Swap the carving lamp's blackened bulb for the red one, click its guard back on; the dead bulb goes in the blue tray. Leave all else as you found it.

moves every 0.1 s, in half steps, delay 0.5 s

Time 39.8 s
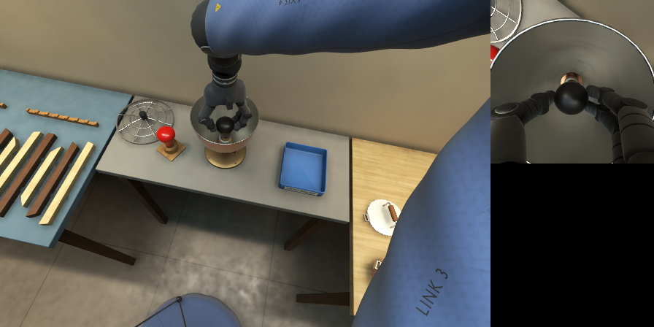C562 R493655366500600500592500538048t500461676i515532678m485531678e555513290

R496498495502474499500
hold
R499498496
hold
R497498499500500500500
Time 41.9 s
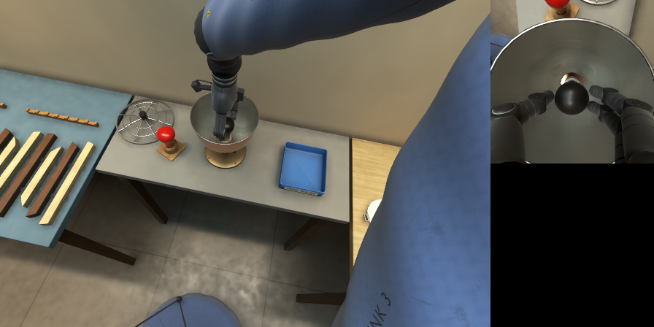C562 R493655366500600501520499598062t500455677i515540678m485539678e538501284

R501500497500598500500e612594548
R501498497500598500500
R495496498500598500500
R492496496499598498500
R497498497499598498500
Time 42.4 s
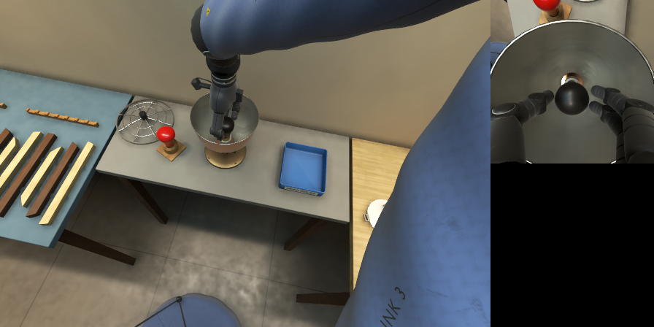C562 R492655366501600501538499593063t500456677i515542678m485542678e546506286

R498498501500598500500
R500500500500598500500e520532514
R499498498500598500500
R495498498502598499500
R495498498501598497500
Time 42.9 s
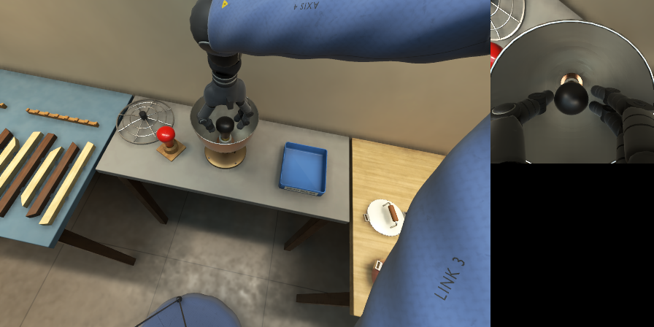C562 R493655366500600500597500524063t500456677i515542678m485542678e565523294

R497498499499592498500e508524512
R499498498500586500500e504510505
R497496497500586500500
R497496497500590500500e510524509
R500500500500594500500
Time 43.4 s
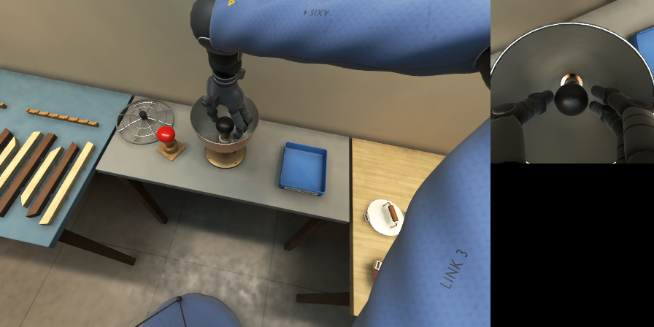C562 R493655366500600501576501435063t500456677i515542678m485542678e571531297

R498498501502596499500
R497498499500594500500e510528511
R497498497500594500500
R497496499500594500500
R497498499500594500500e508526510
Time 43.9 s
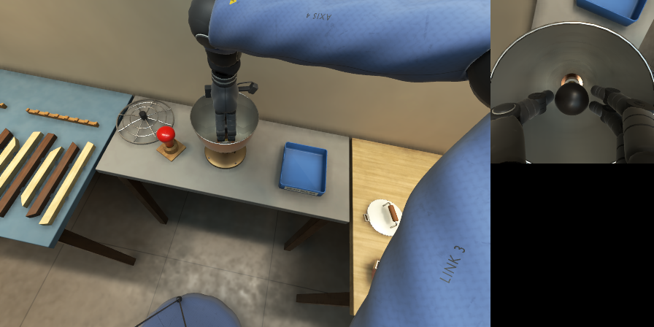C562 R493655366500600500499500400063t500456677i515542678m485542678e574536299

R497498499500592500500
R497498497499592498500
R497498499500594500500e506526511
R497498499500592500500
R497498497500588500500
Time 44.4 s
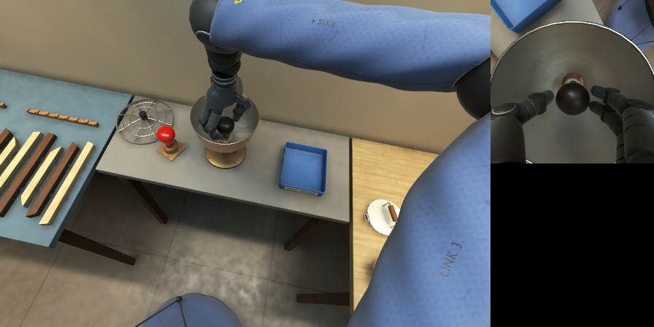C562 R493655366500600500420500439063t500456677i515542678m485542678e578544302

R497498497500588500500e496494499
R497496499502590499500e492482494
R497494497502592499500
R497500499500592500500e507524508
R500500500500592500500
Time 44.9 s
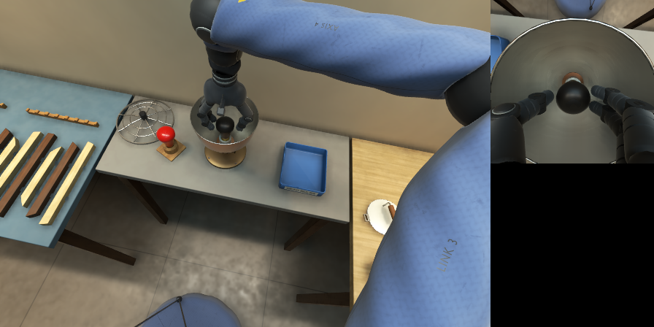C562 R493655366500600500403500524063t500456677i515542678m485542678e580550304

R497498499500582500500e501508504
R497498497500564500500e494484496
R497496497500552500500
R497496499500548500500e506524506
R500498500500540500500e517560518
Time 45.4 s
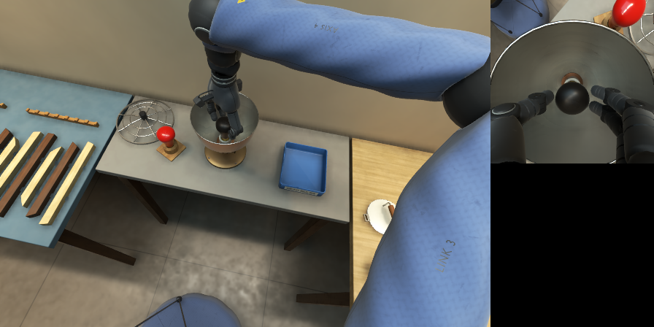C562 R493655366500600500456500590063t500456677i515542678m485542678e580551304

R500498500500522500500
hold
hold
Rt500502500i500498500m500498500
Rt500505500i500495500m500495500
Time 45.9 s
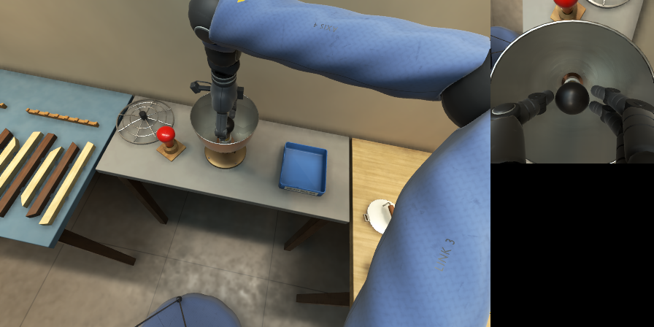C562 R493655366500600500517500599063t500456677i515542678m485542678e580552304

Rt500505500
Rt500505500i500494500m500495500
Rt500501500i500494500m500495500
Rt500499500i500494500m500495500
Ri500494500m500495500
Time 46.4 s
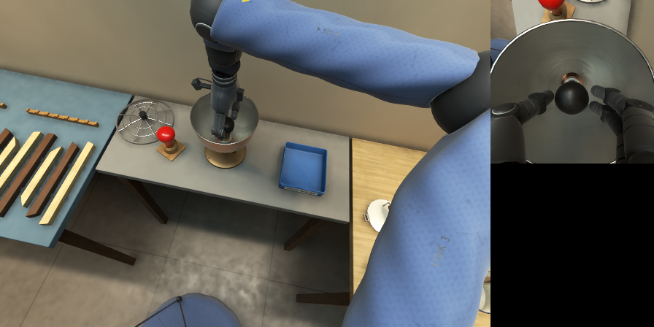C562 R493655366500600500526500596063t500456677i515542678m485542678e581557306

Ri500499500m500495500
Rt500501500m500495500
Rt500505499i500495498m500497499
Rt500512497i500489497m500493498
Rt500519496i500485496m500488497
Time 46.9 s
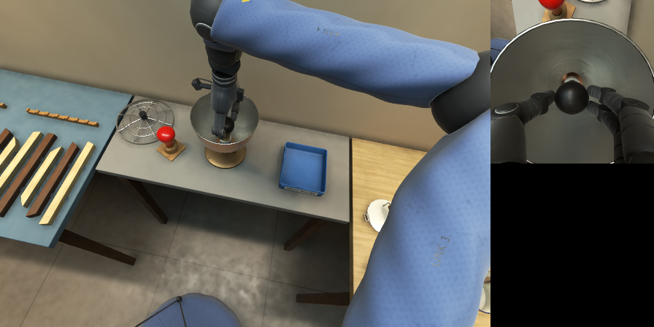C562 R493655366500600500526500597052t500460677i515535679m485535678e581557306

Rt500518495i500485496m500487496
R497496497500476500500i500484496m500486496e493474492
R497496499500440500500t500518496e489458487
R497496497500416500500
R497496497500408500500e494480494
R497496497500406500500
R499496496500408500500e492480494
R499494496500406500500
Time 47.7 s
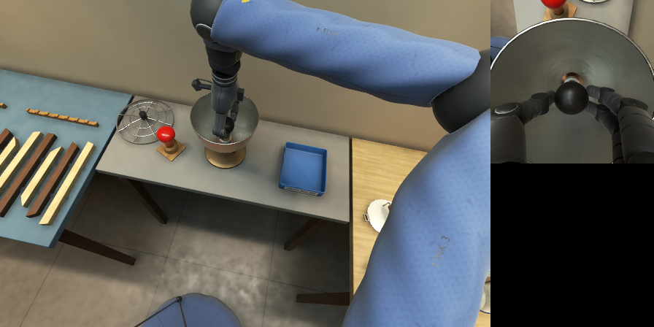C562 R493655366500600500519500598048t500461676i515532678m485531678e581554305

R499496496499406498500
R499496498499406498500e488478496
R499494498500406500500
R499494496500406500500e491478493
R501496497499406498500
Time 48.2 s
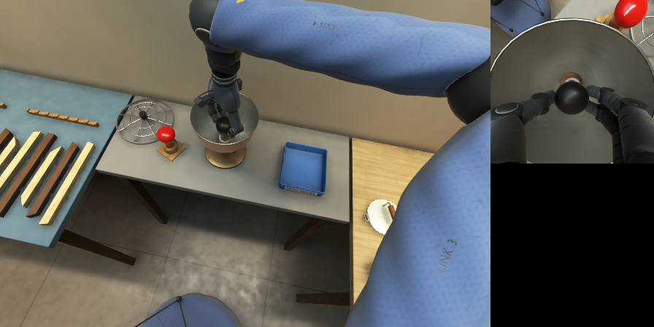C562 R493655367500600500439500579048t500462676i515533678m485532678e578547303

R501494497499404498500e485474493
R501494497500406500500
R501496497500412500500e487476492
R501494497500416500500e490486495
R501494497499412498500
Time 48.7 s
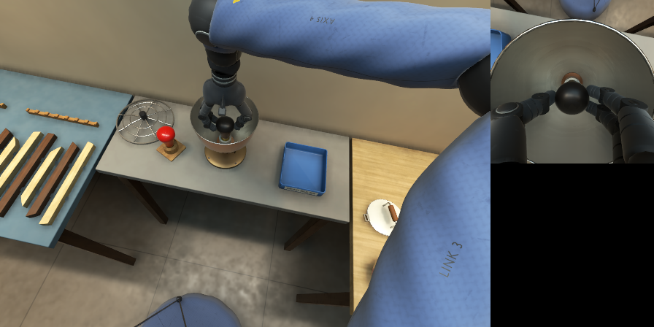C562 R493655366500600500400500500048t500462676i515533678m485532678e576540301

R502494499500406500500
R502494499500402500500
R502494499502402499500
R502494499502402499500e479470488
R502494499500402500500
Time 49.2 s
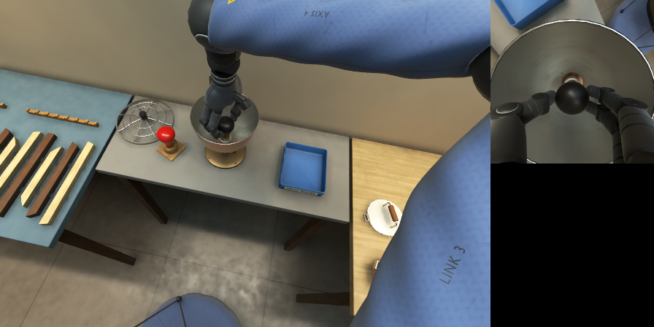C562 R492655366500600500436500423048t500462676i515533678m485532678e572534298

R502494499500402500500
R503494501500402500500e475470490
R503494501500404500500
R500494500502402499500
R501494502502402499500e468470488
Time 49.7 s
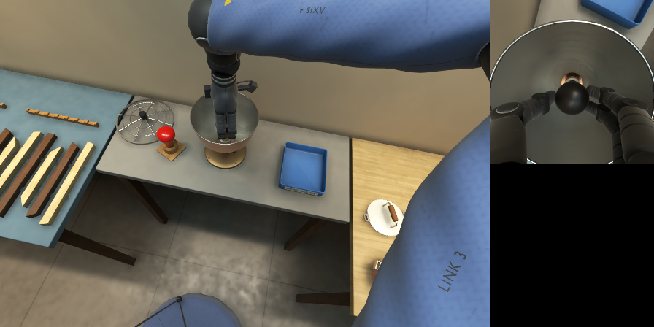C562 R492654366500600500523500403048t500462676i515533678m485532678e568527296

R501494502500402500500
R500494500500402500500
R500492500500402500500
R498494501500402500500e459470487
R497494499502400499500
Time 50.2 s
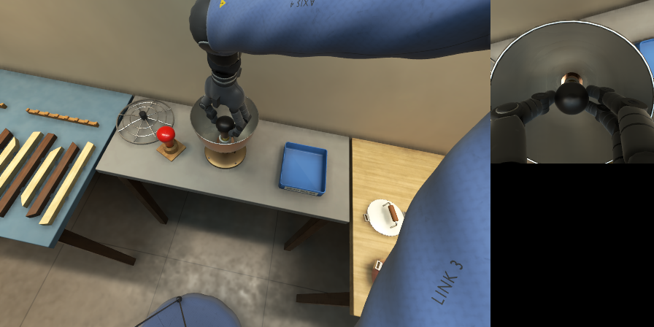C562 R493654366500600500592500462048t500462677i515533678m485532678e562519292

R497492499502402499500
R497492499500410500500
R497494497500418500500e442470484
R497494497500442500500e432466481
R497494497502474499500
